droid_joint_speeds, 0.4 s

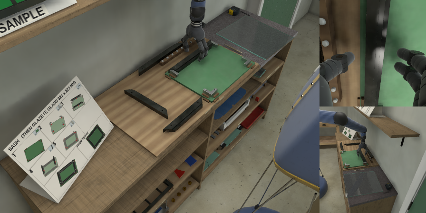R joints 98 53 -122 92 -63 3 -41, 774 -471 64, 0 0 -100, -98 18 0, 80, tips 0 -47 176, 15 56 178, -15 56 178. Torso joints 828. Base. Camera 162 823 1124, 37 -58 -73, -84 -54 0

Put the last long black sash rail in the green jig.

[-0.05, 0.06, 0.12, -0.45, 0.14, 0.35, -0.03, 0.54, 0.000, 0.000, 0.000, 0.000, -0.015, -0.001, 0.000, -0.015, -0.001, 0.007, 0.000, 0.000, 0.000]
